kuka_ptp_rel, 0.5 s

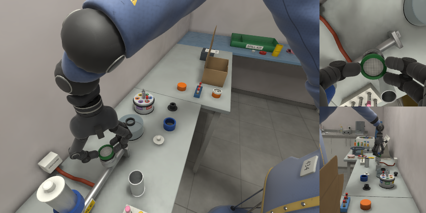R joints 136 -4 -119 96 -53 42 -54, 665 223 133, 0 0 -100, -40 -92 0, 39, tips 0 -31 159, 15 30 160, -15 30 160. Torso joints 444. Camera 393 352 545, 41 -64 -65, -83 -56 3

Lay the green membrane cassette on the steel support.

PTP_REL {A1 -0.84, A2 0.16, A3 -0.02, A4 0.70, A5 0.41, A6 -1.64, A7 0.57}
GRIP(23.4)
